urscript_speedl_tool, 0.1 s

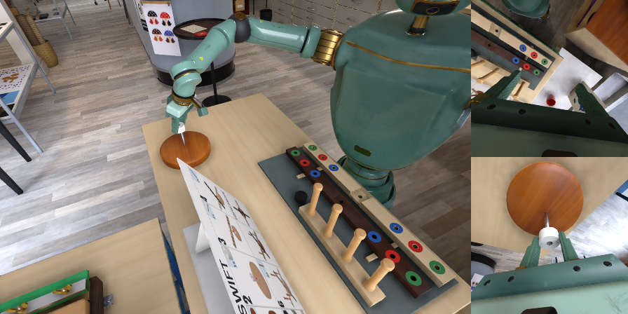R -226 503 704, -32 94 14, -38 1 -92, 37. L 457 347 242, 0 100 0, 69 0 -72, 110. Base. Camera 625, -4 69 73, 100 5 0

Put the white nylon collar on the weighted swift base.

speedl(in_tool([0.009, 0.001, 0.021, 0.00, 0.00, 0.00]), a=5) # right
rq_move(255) # right
speedl(in_tool([0.000, 0.000, 0.000, 0.00, 0.00, 0.00]), a=5) # left
rq_move(0) # left
set_base([0.000, 0.000, 0.00])
